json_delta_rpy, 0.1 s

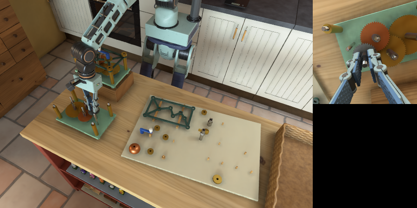R 691 -67 937, 13 -2 -99, -1 -100 2, 15. Base. Camera 1120 446 1703, -58 -26 -77, -43 90 1

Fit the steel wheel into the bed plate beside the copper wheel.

{"arm": {"position": {"x": 0.0, "y": 0.0, "z": -3.3}, "grip": 0.00}}
